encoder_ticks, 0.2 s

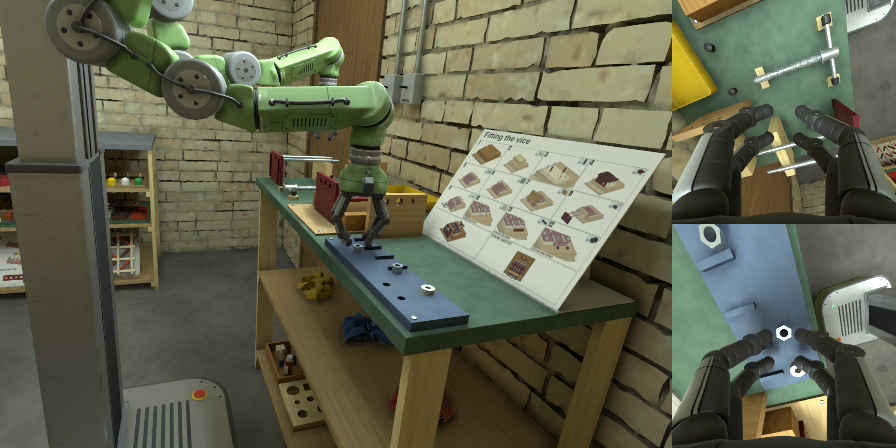R joints 12 -39 91 43 140 117 -34, 433 -270 893, 0 -1 -100, -96 29 0, 23, tips 19 -20 146, 18 20 146, -18 20 146, -18 -20 146. L joints 14 7 78 27 59 -146 24, 557 316 1040, 0 0 -100, -94 35 0, 24, tips 18 20 146, 18 -20 147, -18 -20 147, -18 19 146. Torso joints 770. Base. Camera 92 -975 1153, 37 88 -29, 93 -36 8
2179,1610,3086,2536,3644,3384,1660,23,19,-20,146,18,20,146,-18,20,146,-18,-20,146,2207,2131,2935,2353,2715,387,2325,24,18,20,146,18,-20,147,-18,-20,147,-18,19,146,770,0,0,2048

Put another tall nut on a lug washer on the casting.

2180,1616,3067,2538,3654,3365,1669,23,19,-20,146,18,20,146,-18,20,146,-18,-20,146,2207,2131,2935,2352,2715,387,2325,23,19,20,146,18,-20,147,-18,-20,147,-18,19,146,770,0,0,2048
